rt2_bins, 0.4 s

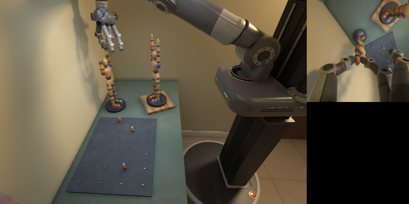R 726 -263 405, 10 15 -98, -80 60 1, 11, tips 0 -19 175, 30 95 176, 0 15 177, -30 97 176. Base. Camera 432 596 692, 4 -77 -63, -100 -2 -4

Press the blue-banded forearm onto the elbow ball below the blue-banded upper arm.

0 129 127 125 129 128 128 255 128 128 128 128 128 128 128 128 128 128 128 128 128 128 128
